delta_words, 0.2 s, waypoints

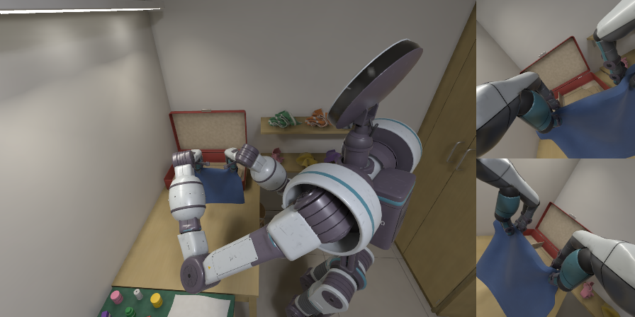R -78 705 961, -12 95 29, -36 -31 88, 3, tips 22 40 154, 30 63 155, 5 64 155. L -250 706 969, -1 95 31, 3 31 -95, 3, tips 20 -40 153, 32 -63 155, 6 -64 155. Base. Camera 1056, -3 56 83, 100 6 0

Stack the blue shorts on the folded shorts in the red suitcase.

R left 1 down 1 away 2 ccw 1 close 3t503530488i498480490m501489494 L left 1 down 1 away 2 tipaway 0 close 3t504471489i497519492m501511494 B543473499
